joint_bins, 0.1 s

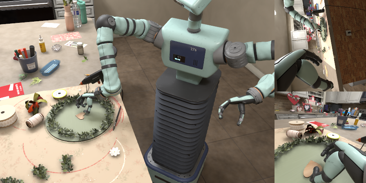R joints 119 48 -138 99 -136 86 -9, 586 -327 27, 63 -14 -76, -22 -98 0, 22, tips 13 16 90, 14 63 91, 6 37 62. L joints 71 119 -73 133 -22 11 61, 449 310 156, 76 1 -65, -16 97 -18, 56, tips 12 -5 105, 18 -73 105, 4 -73 105. Torso joints 231. Camera 1257 348 823, -70 -39 -60, -49 87 1

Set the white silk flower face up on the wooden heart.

134 134 136 130 129 133 110 69 128 128 128 128 128 128 128 128 128 128 128 129 128 128 128 129 178 128 128 128 128 128 128 128 128 128 127
